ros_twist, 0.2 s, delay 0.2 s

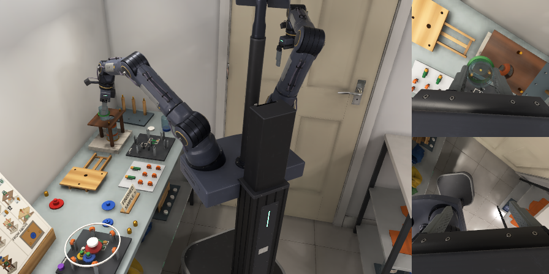R 241 -368 509, 0 0 -100, 0 -100 0, 110. L 602 440 253, 5 20 -98, 97 -24 0, 46. Base. Camera -1039 692 1165, 74 -37 -56, -44 -90 2

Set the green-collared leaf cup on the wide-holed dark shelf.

right_twist: {linear: {x: 0.000, y: 0.000, z: 0.000}, angular: {x: 0.00, y: 0.00, z: 0.00}}
right_gripper: {position: 0.110}
left_twist: {linear: {x: 0.110, y: -0.057, z: -0.036}, angular: {x: -0.01, y: 0.01, z: -0.25}}
left_gripper: {position: 0.040}
cmd_vel: {linear: {x: 0.000, y: 0.000}, angular: {z: 0.00}}
